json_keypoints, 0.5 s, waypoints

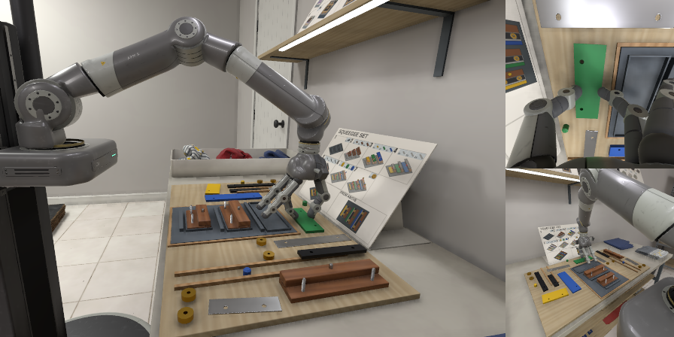R 725 -67 41, 0 0 -100, -100 -5 0, 27, tips 0 -26 176, 30 123 159, 0 25 178, -30 124 158. Base. Camera 449 -776 341, 16 96 -23, 99 -16 4
{"arm": {"points": [724.9, -67.0, 161.4, 748.4, -65.7, 41.4, 700.9, -68.1, 41.5], "thumb": [0.0, -26.0, 175.9], "index": [30.3, 122.8, 158.8], "middle": [0.0, 24.8, 178.2], "ring": [-30.3, 123.6, 158.1]}, "base": [0.0, 0.0, 0.000]}

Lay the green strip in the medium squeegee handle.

{"arm": {"points": [723.9, -66.8, 191.9, 739.8, -66.0, 71.9, 707.3, -67.6, 71.9], "thumb": [0.0, -19.0, 173.9], "index": [30.3, 109.6, 169.6], "middle": [0.0, 12.8, 174.2], "ring": [-30.3, 108.1, 169.1]}}
